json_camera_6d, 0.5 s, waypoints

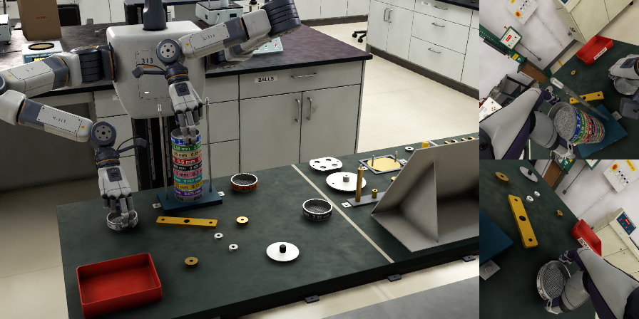R -319 154 1472, -6 92 40, 48 38 -79, 74, tips 15 4 125, 24 93 126, 6 92 125, -10 42 56, -22 42 51. L -151 -73 1503, 9 88 46, -34 -41 85, 95, tips 15 8 124, 24 -102 126, 7 -102 125, -10 -41 62, -22 -40 56. Base. Camera 800, -1 -90 -43
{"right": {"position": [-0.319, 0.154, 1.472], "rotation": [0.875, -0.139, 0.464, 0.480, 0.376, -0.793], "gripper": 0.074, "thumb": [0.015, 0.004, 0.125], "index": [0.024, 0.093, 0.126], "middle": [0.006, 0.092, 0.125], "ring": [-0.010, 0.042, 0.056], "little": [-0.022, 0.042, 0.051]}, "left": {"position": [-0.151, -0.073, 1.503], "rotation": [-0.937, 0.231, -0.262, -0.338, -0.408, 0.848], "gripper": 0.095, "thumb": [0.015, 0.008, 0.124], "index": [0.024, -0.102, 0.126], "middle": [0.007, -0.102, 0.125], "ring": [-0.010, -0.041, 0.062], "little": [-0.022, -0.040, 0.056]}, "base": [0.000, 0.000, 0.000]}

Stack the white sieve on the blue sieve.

{"right": {"position": [-0.319, 0.120, 1.456], "rotation": [0.875, -0.139, 0.464, 0.480, 0.375, -0.793], "gripper": 0.059, "thumb": [0.016, 0.023, 0.124], "index": [0.023, 0.086, 0.127], "middle": [0.006, 0.079, 0.124], "ring": [-0.010, 0.042, 0.056], "little": [-0.022, 0.042, 0.051]}, "left": {"position": [-0.142, -0.124, 1.467], "rotation": [-0.937, 0.231, -0.263, -0.338, -0.407, 0.848], "gripper": 0.095, "thumb": [0.015, 0.009, 0.125], "index": [0.024, -0.102, 0.126], "middle": [0.007, -0.103, 0.125], "ring": [-0.010, -0.041, 0.064], "little": [-0.022, -0.039, 0.060]}, "base": [0.000, 0.000, 0.000]}
